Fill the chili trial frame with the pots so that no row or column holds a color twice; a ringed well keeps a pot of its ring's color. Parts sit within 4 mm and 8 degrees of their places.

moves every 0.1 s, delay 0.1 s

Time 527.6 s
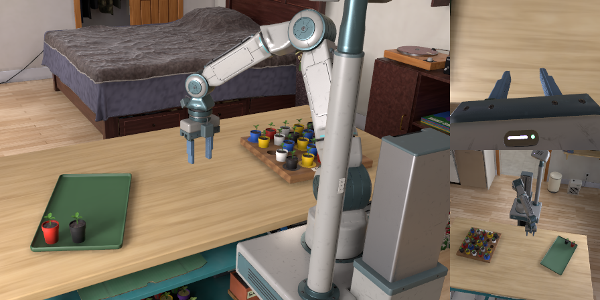C523 R482662602500600500578500563052e553560573

R454501464500497500500
R454502463500496500500
R453502463500496501500
R454501463500497501500
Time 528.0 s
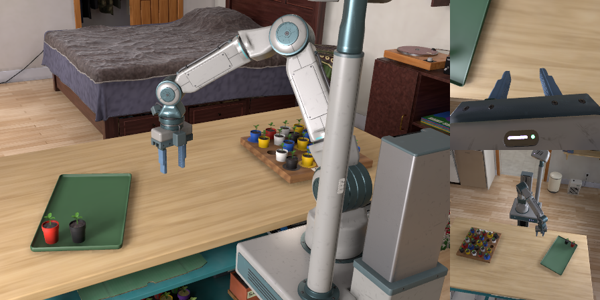C523 R463663586500600500575500566052e540564572

R454501464500497501500
R454502463500496500500e465517497
R454502464500496500500
R454501464500496500500
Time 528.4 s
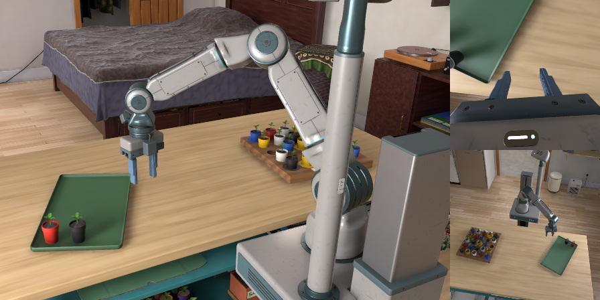C523 R444664570501600500571499570052e525570570

R454501463500497501500
R454502463500497501500
R454503464500496501500
R454505464500496500500
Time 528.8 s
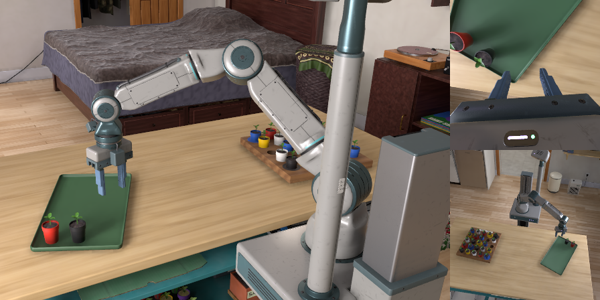C523 R426664555500600500568500574052e509580563

R456510465500497500500e461535481
R466517473500498501500
R477522482500498501500
R489515492
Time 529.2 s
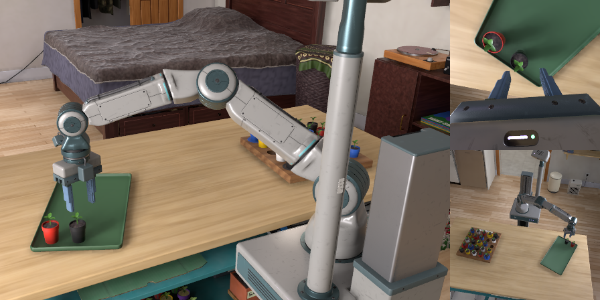C523 R412669543500600500565500576052e498590557

hold
hold
hold
R500500500
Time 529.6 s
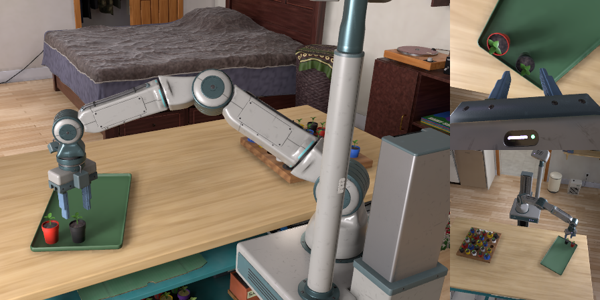C523 R411672542500600500565500576052e495594555

hold
R501510500
R501528500
R501537500
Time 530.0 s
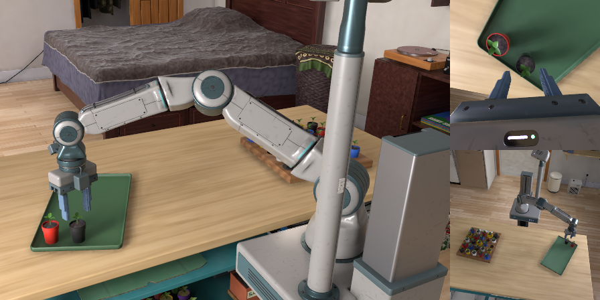C523 R411677542500600500565500576052e495595556

R501532500
R501519500
hold
R500501500
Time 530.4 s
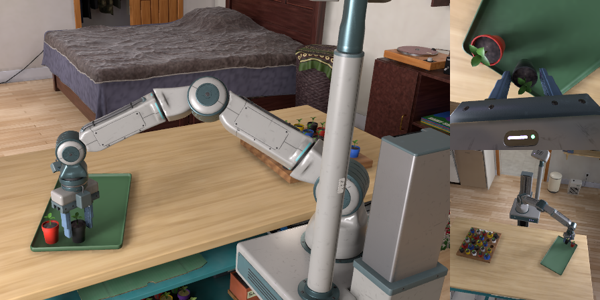C523 R411686542500600500565500576052e493599556

hold
R500500500499500500460
R500500500499500500460
R500500500500500500460
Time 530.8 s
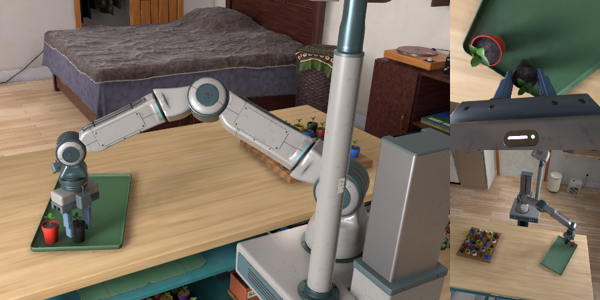C523 R411686542500600499565500576040e493599556

hold
hold
hold
R507487505500502500500
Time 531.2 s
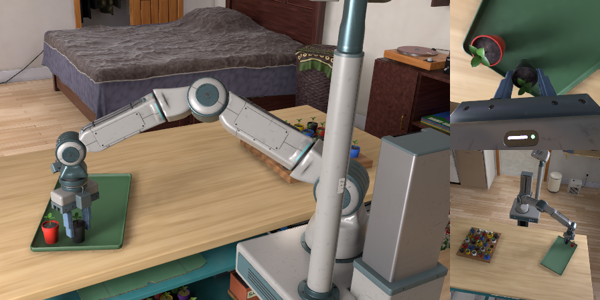C523 R411686542500600500565500576040e493599556

R516475512500503500500
R528472522500505500500
R539481529500507500500e533468521
R544489533500508499500
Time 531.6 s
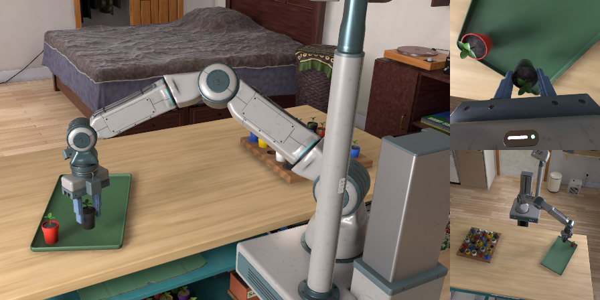C523 R421677550499600500570500572040e503587562

R546491535500508499500
R545492534500508500500
R545492534500508500500
R546492534500508499500
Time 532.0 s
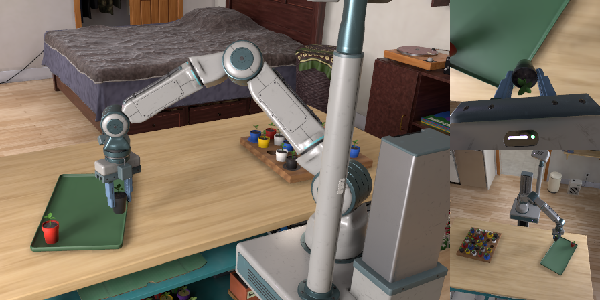C523 R439674565499600500578500563040e518575569

R545493534499508499500e536480511
R545493534500508500500e536482510
R545492535500508500500
R545492534500508500500
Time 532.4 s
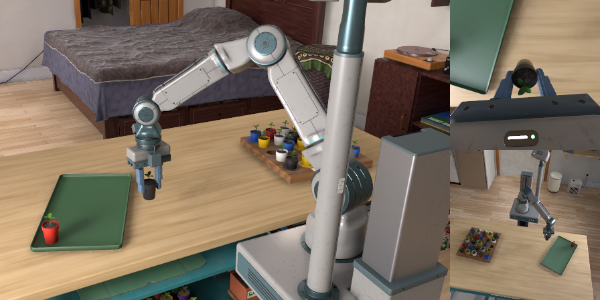C523 R455672578499600500584501555040e529569572

R545493534500508499500
R545493534500508499500
R545492534500508499500
R545492534500508500500
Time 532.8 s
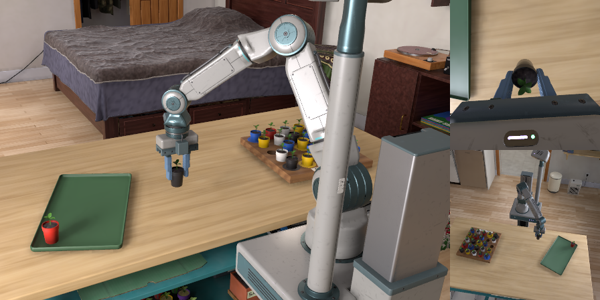C523 R476668594500600500590500544040e546561572

R545493534500508500500
R545493535500508500500e527493500
R545493534500508499500e526495500
R545493534500508499500
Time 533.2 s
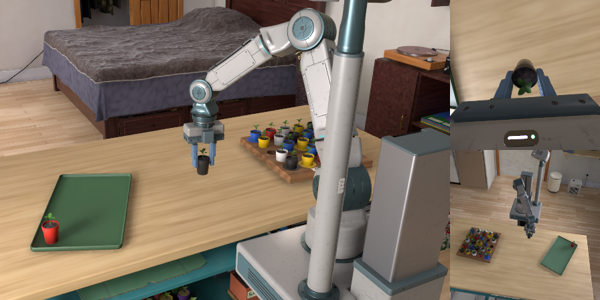C523 R494665609500600500594500533040e558558572

R544492534500508500500
R544492535500508500500
R545493535500508500500
R545493534500508500500
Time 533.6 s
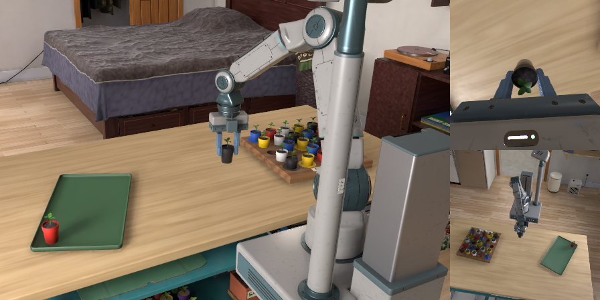C523 R510662622500600500597500524040e564557571

R545492534500509500500
R545492534500509500500e518503507
R545493534500508499500e518504509
R545493535500508499500e517506509
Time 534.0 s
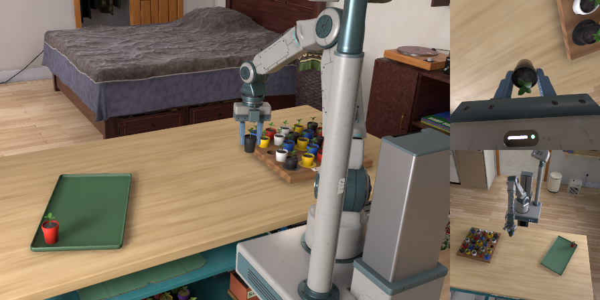C523 R528659636499600499599501511040e571557573

R544493534500508500500e515507510
R544493534501508500500e516508511
R545493534501508500500
R545493535500508500500
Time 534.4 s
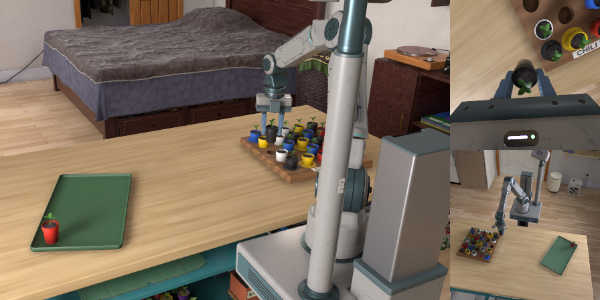C523 R548656653500600500600500499040e580561579

R545495535500508500500
R544501534500508500500
R542510532500508500500
R531527524500506499500
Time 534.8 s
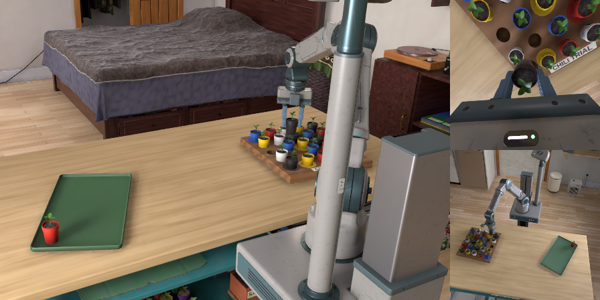C523 R566656667499600499599501487040e585567587

R520542515501503499500
R508544507
R503536502
R500521500e504508507
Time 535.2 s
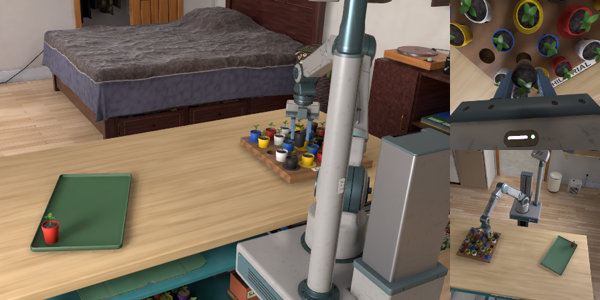C523 R572673672500600500599500485040e587574594

hold
hold
hold
R498509499
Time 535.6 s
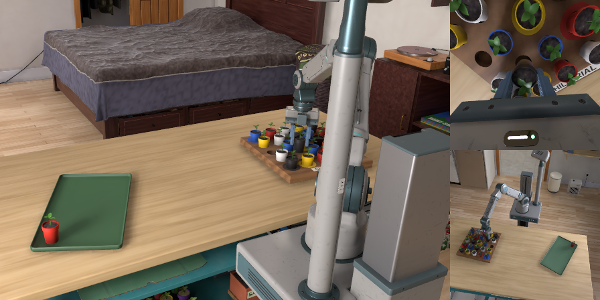C523 R571675671500600500599500485040e588575595

R497519499500501500500
R497524499
R499522500500500500511
R500514500
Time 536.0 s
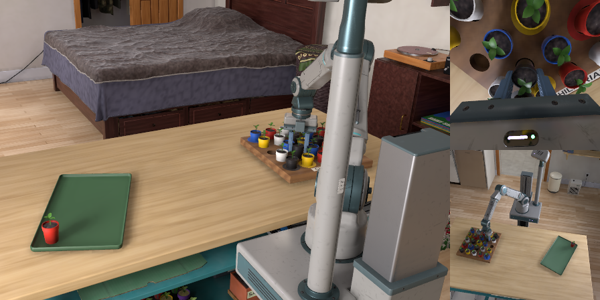C523 R571683671500600500599500484051e588578598

hold
hold
hold
R500482500
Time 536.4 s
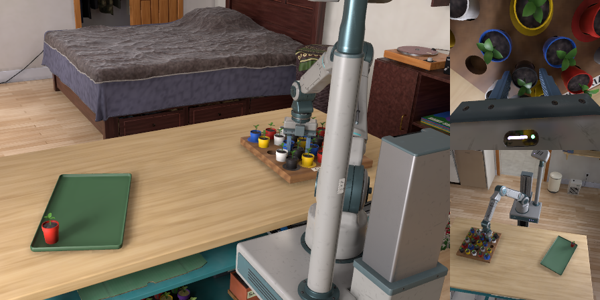C523 R571685671500600500599500484051e588579598

R499464500
R495450497500499500500
R489451492500498500500
R476460483500495500500
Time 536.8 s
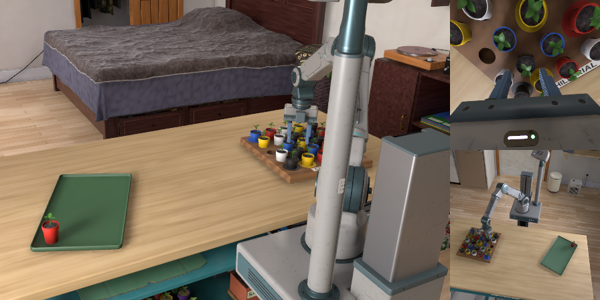C523 R569667670500600500599500485051e586572591

R464473474500493500500e489478477
R455487469501491500500e487481479
R454496468501490500500e486484481
R453500467501490500500
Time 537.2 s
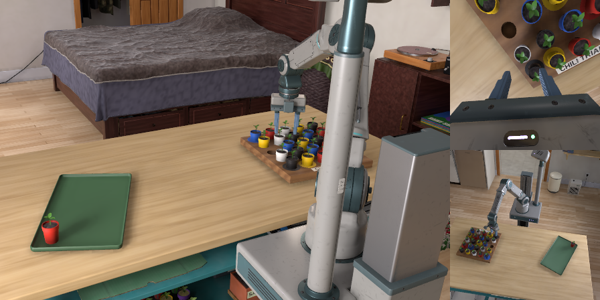C523 R552660658500600502600500497051e581563582

R453501467501490500500
R453501467501490500500
R453501467501490500500
R453501468501491501500
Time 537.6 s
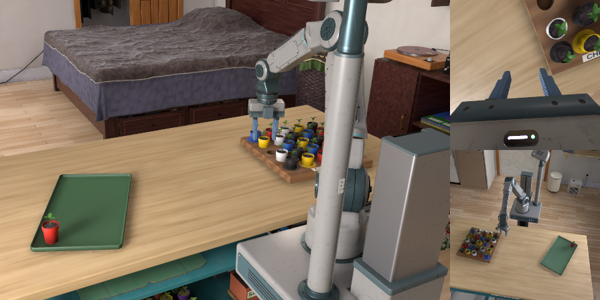C523 R533660644500600504599500512051e574559576

R453501468501491501500
R454501468501490500500e486496493
R454501467501490500500
R453501467501490501500
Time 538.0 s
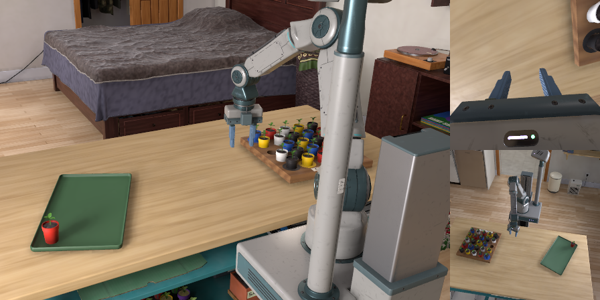C523 R514661630499600505597500525051e567557572

R452501467501490501500
R453501468501490500500
R453501468501490500500
R453501467501490501500
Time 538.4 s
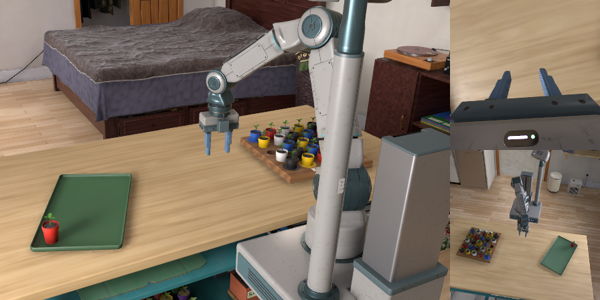C523 R495661616498600507592500539051e559557570

R453501467501490501500
R453501468501491501500e479506503
R453501468501491501500e478508504
R453501468501490501500
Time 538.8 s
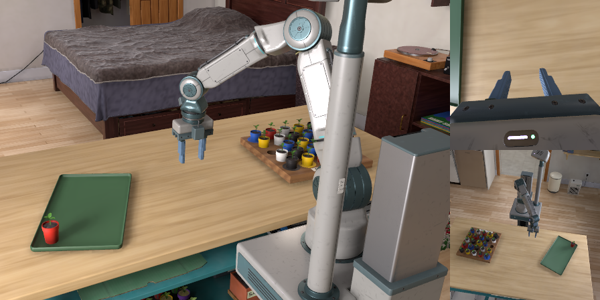C523 R476662602496600508586500551051e550559571

R453501468501490501500
R452501467501490501500
R453501467501490501500
R453501467501490502500
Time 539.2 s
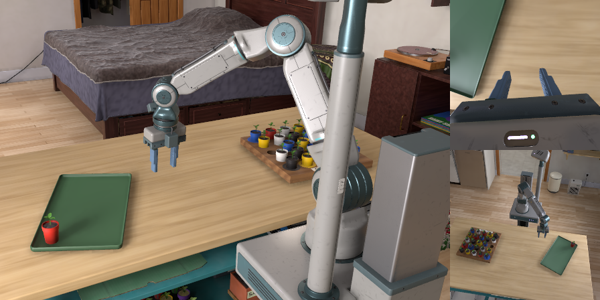C523 R456662588493599508578500563051e538564570

R453501468501490502500
R453501468501490501500e467518499
R453501468501490501500e466520498
R453501467501490501500e465521494
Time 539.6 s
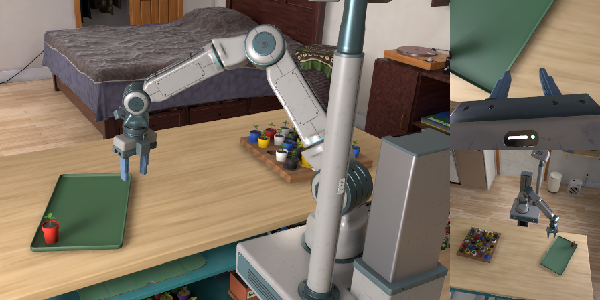C523 R437663574491599509568500573051e524571569

R452501467501490502500e465522490
R452501467501490502500e464524488
R452501467501491502500e464526486
R453501467501491502500
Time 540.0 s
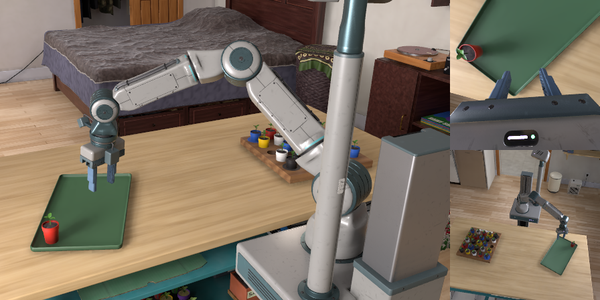C523 R418663559488599509557500582051e509581563

R453502467500490502500
R453506468500490501500
R455510470501491501500
R465518476501493502500
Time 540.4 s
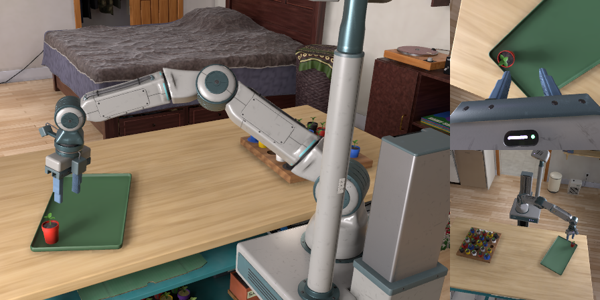C523 R399666545486599507546500589051e494595553

R477521484501495502500
R490515494
hold
hold
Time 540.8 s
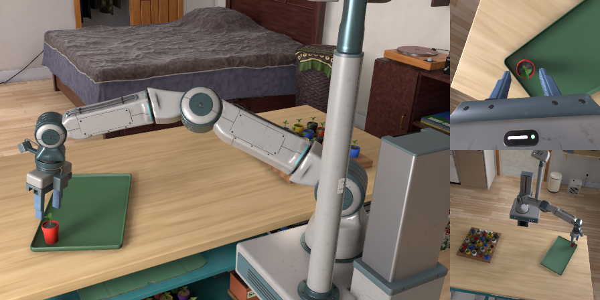C523 R393672541484598507542500591051e489603548

hold
hold
hold
R501518500
R501536499
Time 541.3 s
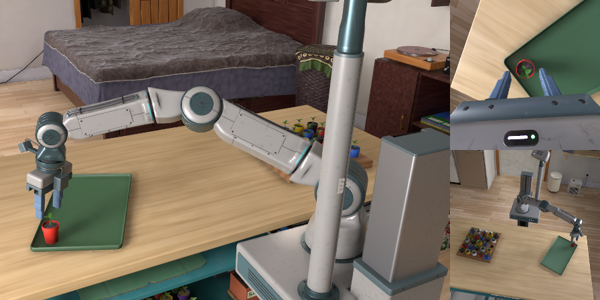C523 R393672541484598507542500591051e489603549

R501540499
R501527500
R501513500
hold
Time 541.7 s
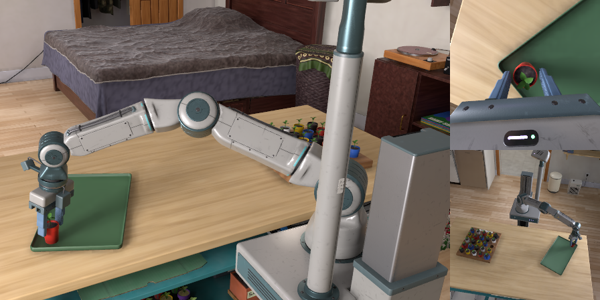C523 R393685541484598507542500591051e487607550

hold
R501499500499500500460
R500500500499500500460
R500500500500500500460
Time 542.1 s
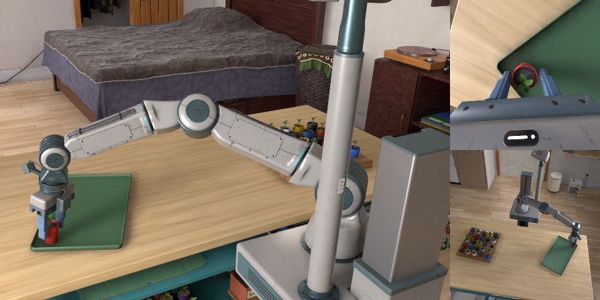C523 R393686541484598507542501591040e487607550

hold
hold
hold
R504484504e505492506
